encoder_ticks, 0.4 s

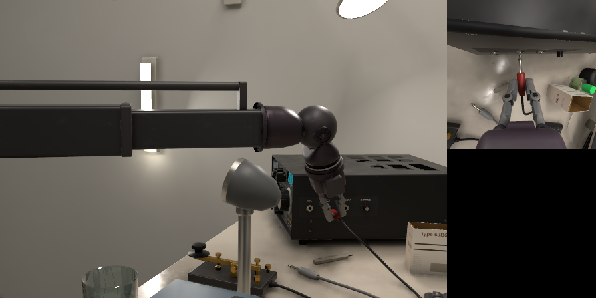R joints -81 193 189 20 -69 -90, 134 932 91, -25 41 -88, 26 90 34, 13. Torso joints 523. Camera 868 435 332, -93 34 -14, 34 94 1
1125,193,189,2270,1267,1022,13,523

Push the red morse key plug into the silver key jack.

1120,193,190,2268,1269,1027,0,523
